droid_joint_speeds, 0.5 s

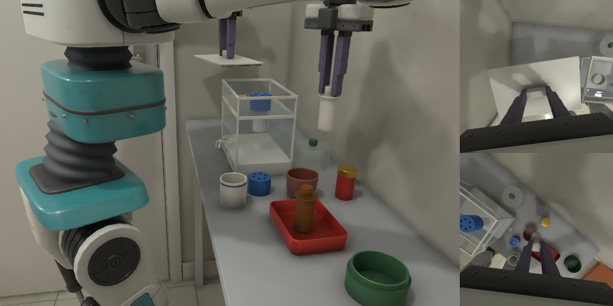R joints 100 56 -87 107 -81 99 -131, 434 -266 260, 0 -1 -100, 6 -100 1, 20. L joints 112 37 -110 73 -72 90 -160, 555 263 271, 0 0 -100, -23 -97 0, 49. Torso joints 390. Base. Camera -216 -767 420, 57 74 -37, 80 -60 2

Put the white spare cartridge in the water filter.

[0.19, -0.73, 0.08, -0.40, 0.19, 0.12, 0.25, 1.00, 0.00, 0.00, 0.00, 0.00, 0.00, 0.00, 0.00, 0.69, -0.001, 0.000, 0.000, 0.000]
